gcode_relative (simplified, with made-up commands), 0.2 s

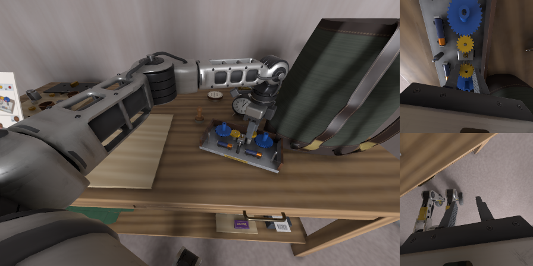R 329 -290 946, 0 0 -100, 16 -99 0, 44. L 537 48 847, 0 0 -100, 98 -19 0, 30. Base. Head 27 41. Camera 115 38 1173, 67 34 -66, 45 -89 0

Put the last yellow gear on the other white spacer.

T1 G91 G1 X0.0 Y0.0 Z0.0 A0.0 B0.0 C0.0 S44.1
T2 G91 G1 X0.1 Y-0.2 Z-1.6 A0.0 B0.0 C0.0 S24.3
